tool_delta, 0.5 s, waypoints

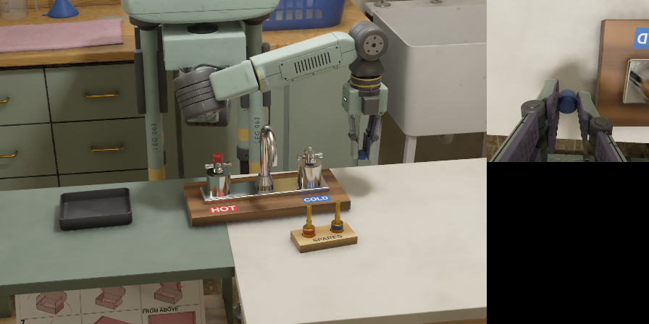R 245 733 1568, -1 100 0, -98 -1 -19, 17. Camera 838, -1 44 90, 100 2 0

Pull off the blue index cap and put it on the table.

R500490583501500500491
